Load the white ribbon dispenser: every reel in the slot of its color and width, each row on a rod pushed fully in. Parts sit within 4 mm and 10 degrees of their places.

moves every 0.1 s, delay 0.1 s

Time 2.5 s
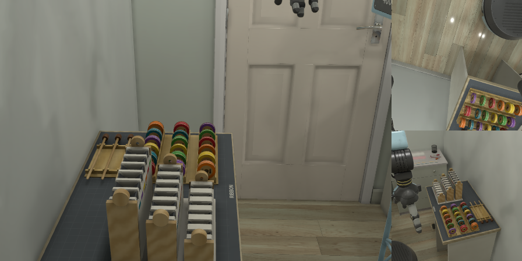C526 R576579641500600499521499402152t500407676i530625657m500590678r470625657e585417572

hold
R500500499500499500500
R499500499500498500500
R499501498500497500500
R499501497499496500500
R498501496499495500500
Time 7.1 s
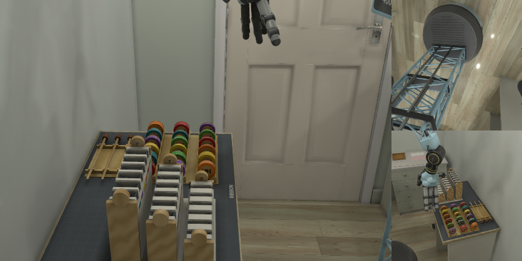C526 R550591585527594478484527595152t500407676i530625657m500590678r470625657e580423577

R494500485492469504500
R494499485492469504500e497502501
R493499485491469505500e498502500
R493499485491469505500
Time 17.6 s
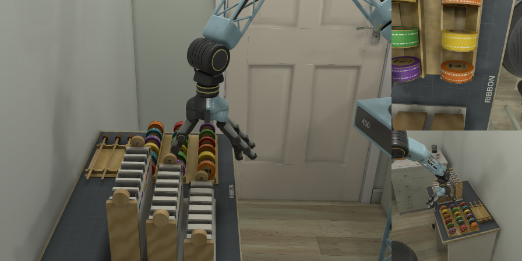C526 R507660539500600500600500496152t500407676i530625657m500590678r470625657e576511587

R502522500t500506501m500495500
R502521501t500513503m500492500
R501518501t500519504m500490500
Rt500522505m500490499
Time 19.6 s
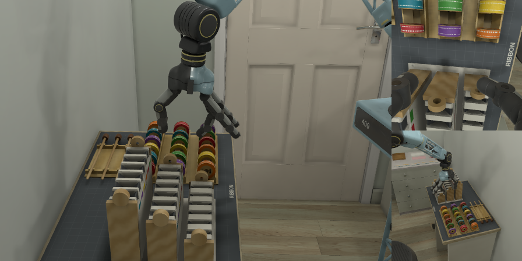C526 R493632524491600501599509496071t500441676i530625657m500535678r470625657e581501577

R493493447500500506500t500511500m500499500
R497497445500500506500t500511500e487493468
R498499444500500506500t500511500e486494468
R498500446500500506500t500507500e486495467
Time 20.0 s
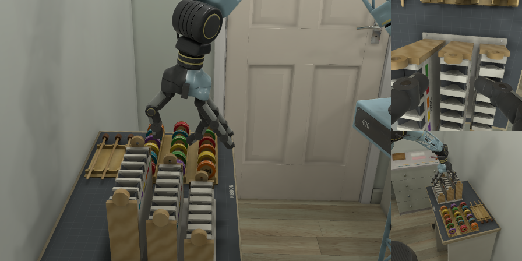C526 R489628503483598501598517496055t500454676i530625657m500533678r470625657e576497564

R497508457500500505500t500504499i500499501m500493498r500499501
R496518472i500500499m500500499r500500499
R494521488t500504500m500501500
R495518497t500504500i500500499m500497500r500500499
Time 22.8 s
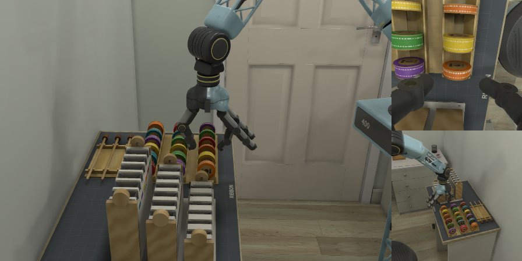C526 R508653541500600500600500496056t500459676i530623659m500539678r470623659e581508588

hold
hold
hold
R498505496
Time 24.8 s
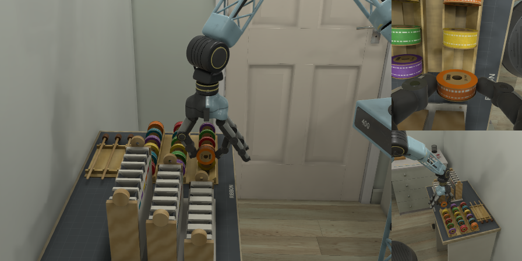C526 R507658538500600500600500496046t500464675i530609670m500533677r470609670e577510586

R474457480500500504500i500497501m500483496r500497501e507486486
R471460476500500505500t500511498e502488484
R471463471500500506500i500498501r500498501e498489482
R474468466500500506500i500496502r500496502
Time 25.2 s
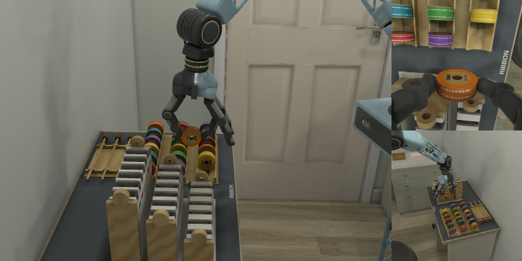C526 R497639530494600500600506496046t500464675i530602673m500534678r470602673e581503580

R481477458500500506500
R488486450500500506500t500510498m500484496
R494494445500500506500i500497501r500497501
R498498444500500506500t500509498i500497501m500485497r500497501
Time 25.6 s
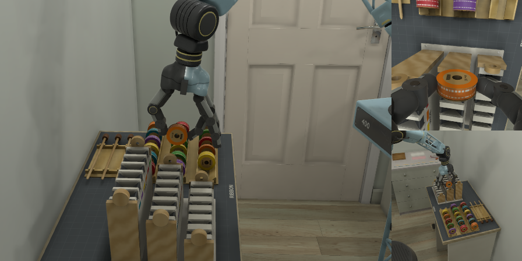C526 R488629510485599501599515496046t500464676i530599675m500534678r470598675e578499570

R499499445500500506500i500497501r500497501e486495468
R498501448500500505500
R496510461500499504500m500486497
R495519476t500508498i500499500m500487497
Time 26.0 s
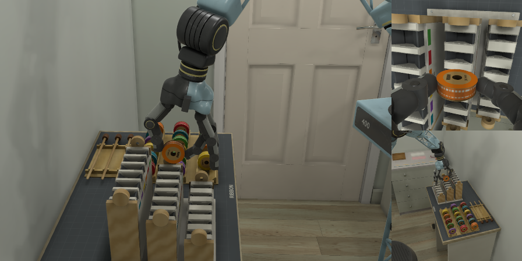C526 R488629490478598501597522496046t500464676i530595676m500534678r470595676e572496556

R495520490
R496516498m500488497
R498509500
Rt500507498
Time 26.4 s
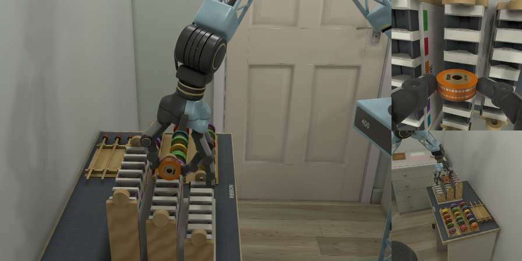C526 R485637484477597501597523496046t500464676i530594676m500534678r470595676e565500551

R500500500
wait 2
R500504501t500509498m500486496
R501508501
R500511500
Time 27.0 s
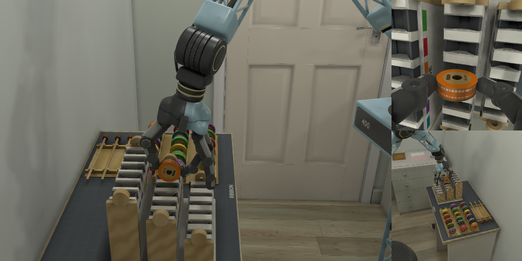C526 R485638484476597501597524496046t500464675i530594676m500534678r470595676e564500551

R498512500
R498511501
R498509501t500507499m500489498
R499505500t500502499m500496499
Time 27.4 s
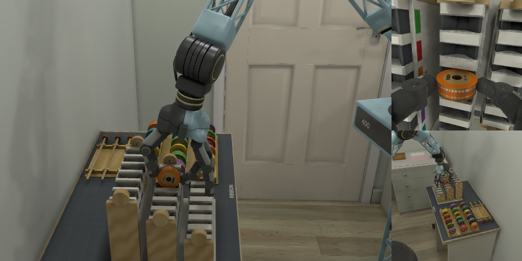C526 R485643484477597501597524496046t500464675i530594676m500533678r470595676e561502550

R499503500t500499500m500501500
hold
R500500500t500499500m500501500
Rt500499500
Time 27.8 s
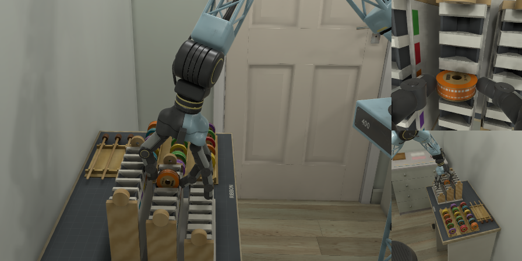C526 R484644484476597501597524496049t500462676i530594676m500535678r470595676e560503550

Rt500498500i500502499m500502500r500502499
R500499500t500498500
R502493500
R504486501i500510495r500510495
R507475507i500516491r500516491e518488509
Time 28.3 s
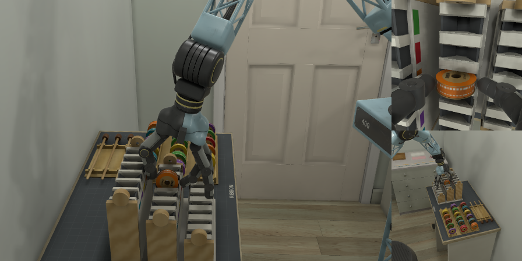C526 R485643484476597501597524496053t500461676i530596675m500537678r470596675e561503550

R508470516500500499500t500498500i500521487m500502500r500516490
R506478533500501497500i500518488r500516489
R503492546500500496500i500513491r500513491
R500501554499500495500i500507495r500510493
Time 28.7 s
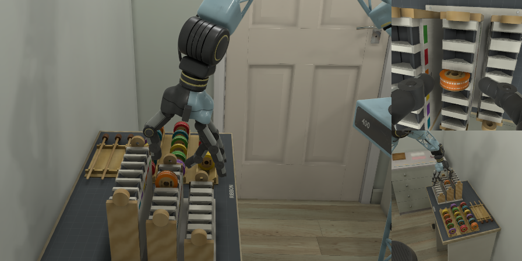C526 R488633491478597501597522496055t500459675i530616663m500538678r470614665e570497556

R501502555499500495500i500504497
R502503554500500495500r500502498e512510535
R504505552501500495500
R510511550500500495500r500503497
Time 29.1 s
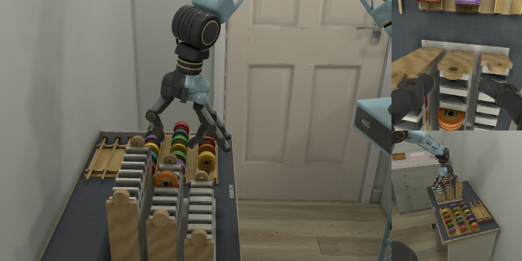C526 R488633514484599500599516496056t500459675i530624657m500539678r470623659e576500570

R517517546500501495500
R523523541500501495500
R525526538500500495500
R527528537500500495500
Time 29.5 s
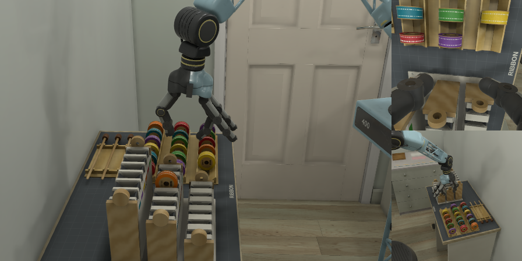C526 R493638531490600500599510496057t500459675i530624657m500539678r470622659e581503581

R526529536501500495500
R522531530501500495500e501515520
R517533523500500496500
R510528514
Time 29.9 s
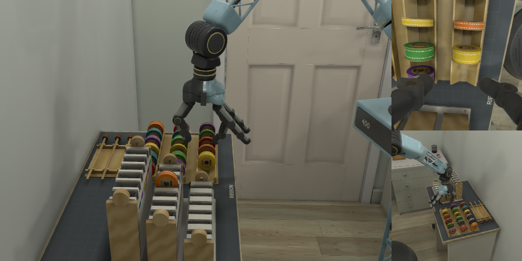C526 R505652548498600500600502496057t500459675i530624657m500539678r470622659e584508590

R505519505
R501509500
hold
hold
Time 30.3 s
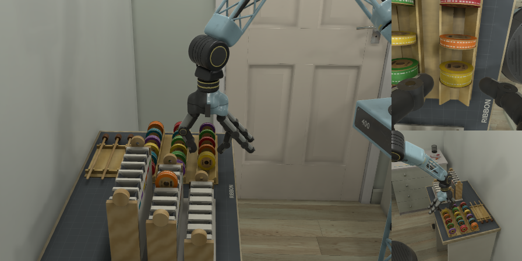C526 R508661551500600500600500496057t500459675i530624657m500539678r470622659e582513593

hold
R500503499
R500508499
R500515499
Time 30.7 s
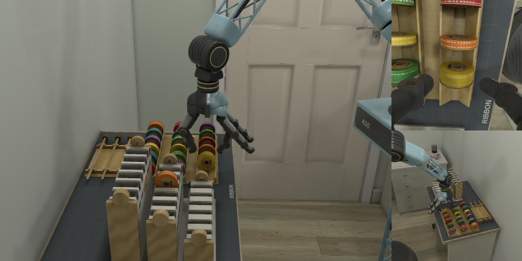C526 R508662551500600500600500496057t500459675i530624657m500539678r470622659e581513593

R500518499t500501500m500498500r500503497
R500515499t500504500m500495500
R500511500
Rt500504500m500496500r500503497
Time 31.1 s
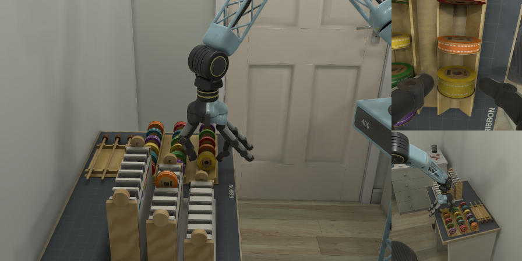C526 R508668551500600500600500496054t500460675i530624657m500537678r470622660e577516593

Rt500500501m500499500
Rt500507499i500498501m500488497r500502498
Rt500514496i500495504m500476493r500498501
R500499500t500518495i500492507m500473491r500494504
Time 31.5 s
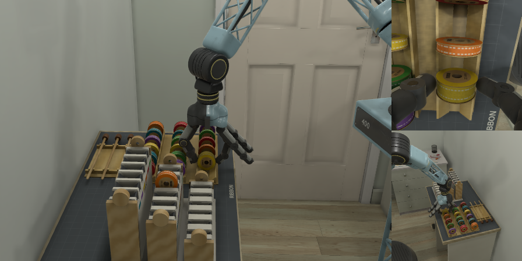C526 R508669551500600500600500496048t500462676i530623658m500534678r470621661e576517593

R500493500t500516496i500493506m500477493r500493505
R500484499i500494504r500495503
R499469499t500513497i500495504m500480495r500499501
R496457498t500512497i500497502m500481495r500501499e521481496
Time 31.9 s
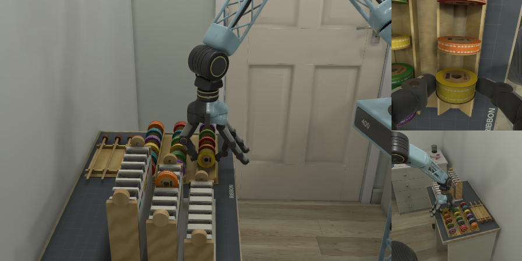C526 R508668551500600500600500496045t500464675i530613666m500532677r470609670e578515593

R486453492m500482496e515484493
R474457484t500511498m500483496r500501499e502491490
R465462478i500498501r500497502e490497488
R462465476t500510498m500484496r500495503e483501487
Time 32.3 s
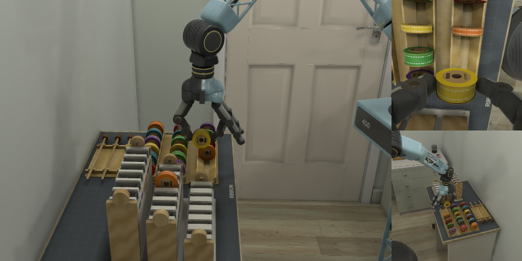C526 R502648548500600500600500496046t500464675i530608670m500533678r470608670e584508590

R461467476i500497502e480503486
R460468476t500509498i500496502m500485496e479504486
R460467476m500486496r500498501
R461467476i500498501r500498501
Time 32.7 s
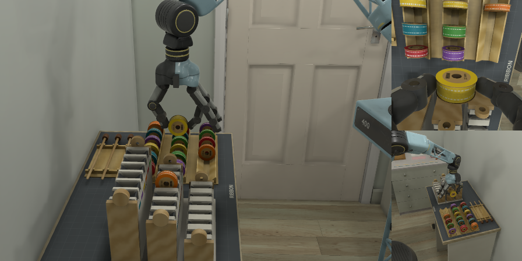C526 R486634538500600500600500496046t500464675i530605672m500533678r470603673e576509584

R462468475i500497501m500486497r500498501
R464471471r500498501
R471477462
R479484453t500508498i500496502r500498501
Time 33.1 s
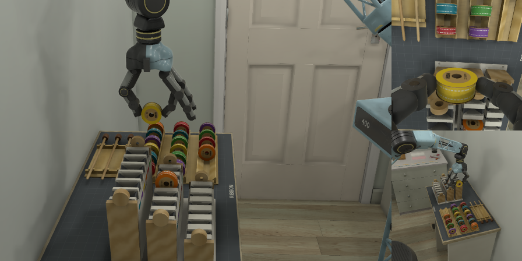C526 R472622529501600500600499496046t500464675i530601674m500533678r470601674e567511576

R489491447i500495502e479504474
R495497444e481504474
R498499444e482503472
R498499443e483503470
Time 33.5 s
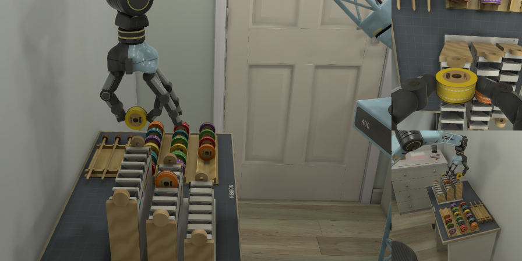C526 R464616509501600500600499496046t500463675i530596676m500533678r470600675e557513565

R498499443m500487497r500499500e482504470
R498502447e482506471
R498511462r500498500
R499521478r500497501
